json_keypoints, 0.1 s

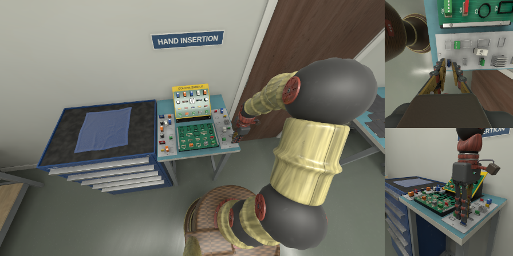R 452 -108 51, 0 0 -100, 100 6 0, 18. Camera 46 185 821, 55 -4 -83, -8 -100 0
{"arm": {"points": [452.2, -107.9, 170.5, 433.2, -109.1, 50.5, 471.1, -106.7, 50.5]}}

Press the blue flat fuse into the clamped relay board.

{"arm": {"points": [452.4, -108.8, 159.1, 433.5, -110.0, 39.0, 471.4, -107.6, 39.1]}}
